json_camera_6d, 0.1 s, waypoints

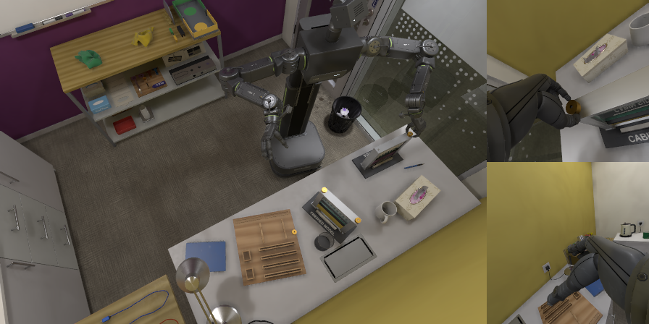R 140 -41 1121, 46 87 16, -72 47 -50, 81, tips 13 -10 103, 18 89 104, 3 90 105, -11 90 102, -24 88 86. L 898 -153 1500, 2 43 90, -66 -67 34, 18, tips 13 -18 104, 13 -61 105, 6 -36 62, -9 -34 55, -18 -32 50. Base. Camera 2291, -2 -43 -90
{"right": {"position": [0.140, -0.041, 1.121], "rotation": [0.515, -0.120, -0.849, -0.723, 0.471, -0.505], "gripper": 0.081, "thumb": [0.013, -0.010, 0.103], "index": [0.018, 0.089, 0.104], "middle": [0.003, 0.090, 0.105], "ring": [-0.011, 0.090, 0.102], "little": [-0.024, 0.088, 0.086]}, "left": {"position": [0.898, -0.153, 1.500], "rotation": [-0.753, 0.598, -0.274, -0.658, -0.674, 0.335], "gripper": 0.018, "thumb": [0.013, -0.018, 0.104], "index": [0.013, -0.061, 0.105], "middle": [0.006, -0.036, 0.062], "ring": [-0.009, -0.034, 0.055], "little": [-0.018, -0.032, 0.050]}, "base": [0.000, 0.000, 0.000]}

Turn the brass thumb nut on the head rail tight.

{"right": {"position": [0.140, -0.041, 1.121], "rotation": [0.516, -0.121, -0.848, -0.721, 0.473, -0.506], "gripper": 0.081, "thumb": [0.013, -0.010, 0.103], "index": [0.018, 0.089, 0.104], "middle": [0.003, 0.090, 0.105], "ring": [-0.011, 0.090, 0.102], "little": [-0.024, 0.088, 0.086]}, "left": {"position": [0.898, -0.153, 1.501], "rotation": [-0.764, 0.590, -0.260, -0.645, -0.685, 0.339], "gripper": 0.011, "thumb": [0.013, -0.022, 0.104], "index": [0.013, -0.056, 0.105], "middle": [0.005, -0.036, 0.061], "ring": [-0.009, -0.034, 0.054], "little": [-0.018, -0.032, 0.050]}, "base": [0.000, 0.000, 0.000]}
